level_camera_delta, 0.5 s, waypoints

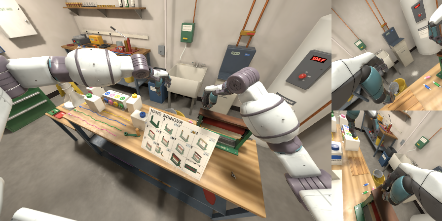R 251 436 500, 0 100 0, -25 0 97, 4, tips 22 45 153, 34 69 154, 9 70 154. L -15 397 621, 11 98 17, -55 20 -81, 71, tips 21 -12 153, 34 -104 155, 9 -104 155. Base. Camera 728, 0 69 72, 100 0 0

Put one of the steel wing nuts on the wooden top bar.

R492502521501500500496t503524491i497488495m499487494 L499498501500500500501t500501500i500500500m501500500 B500500500
